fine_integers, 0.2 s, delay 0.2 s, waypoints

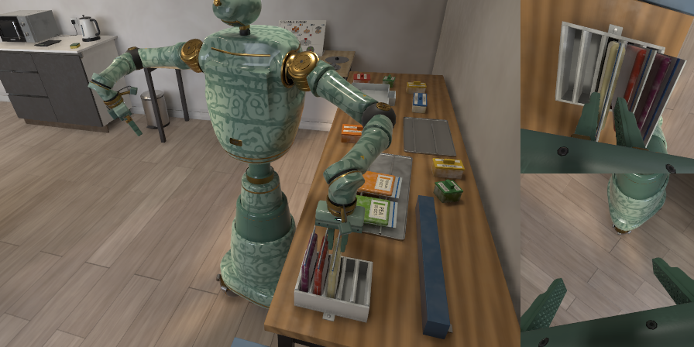R 294 -397 1094, -31 14 -94, 42 91 0, 110. L 442 544 1036, 1 0 -100, 27 -96 1, 20. Base. Camera 1075 771 1702, -68 -48 -55, -55 83 -6
29416,-39730,109397,-6058,-27286,-1059,11000,44154,54397,103632,31080,4281,157,1970,0,0,0

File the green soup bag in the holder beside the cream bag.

29413,-39743,109398,-6007,-27346,-1106,11000,44154,54397,108632,30996,4248,-29,1970,10,0,-1
